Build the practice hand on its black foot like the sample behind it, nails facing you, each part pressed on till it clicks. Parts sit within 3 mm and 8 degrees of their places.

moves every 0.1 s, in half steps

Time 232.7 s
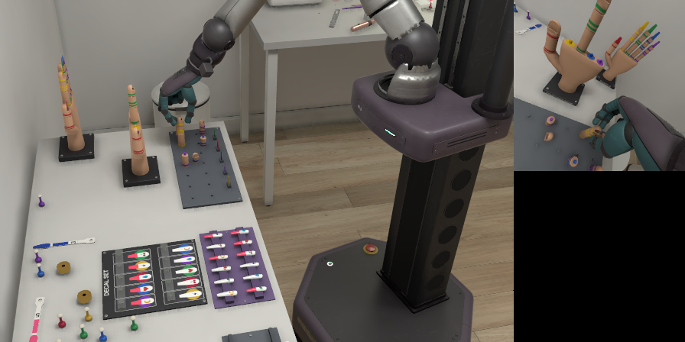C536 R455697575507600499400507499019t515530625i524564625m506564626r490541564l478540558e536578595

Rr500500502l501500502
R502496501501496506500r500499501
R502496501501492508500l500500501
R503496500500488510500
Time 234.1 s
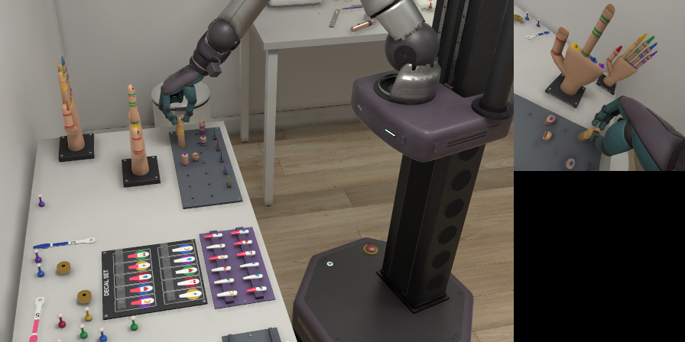C536 R454696575500600500400500491011t515534625i524559626m506560626r490540566l478539560e535574587

Rt500506499i499492499m500494499
Rt500502499i499497499m500499499
Rt501507498i499496499m500498499l501500499
Rt502512496i499496498m500497498r500500497l501500497
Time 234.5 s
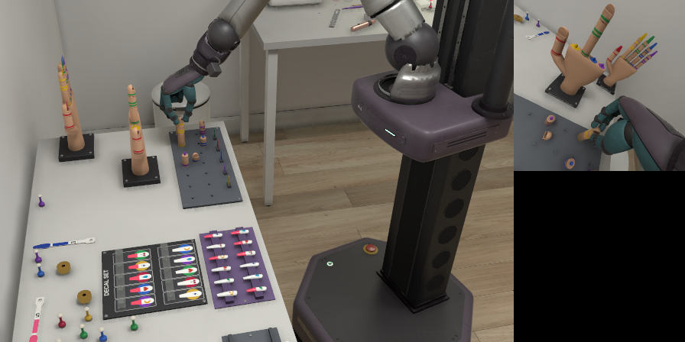C536 R454696575500600500400500491008t514534625i524556626m506558625r490540566l478539560e535574587

Rt502513496i499494498m500496498
Rt501510497i499495498r500500497l501500497
Rt501509498r500500497l501500497
Ri498494498
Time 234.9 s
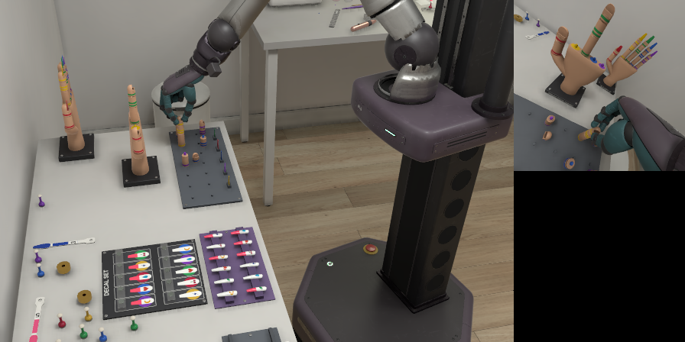C536 R454696575500600500400500491007t514536625i525557626m506558625r490540562l479539556e535574587

Rr500500497l500500498
Rt502510497r500501497l500500498
Rl500500498
Rr500501498l500501498
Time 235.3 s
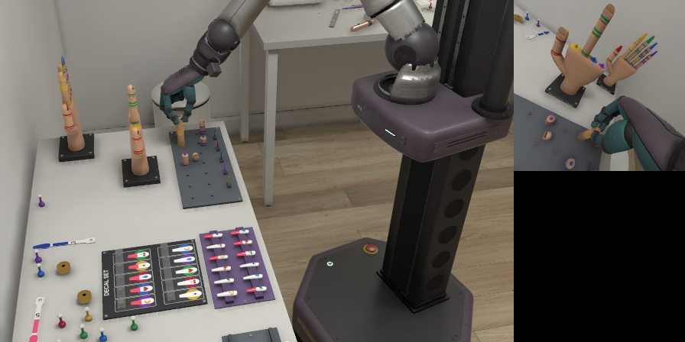C536 R454696575500600500400500491007t515536625i524557626m506558625r490540559l479539553e535574587

R503496500r500501498
R503494500l500501499
R503492500e509502524
R503488500r500501499l500501499e515506541
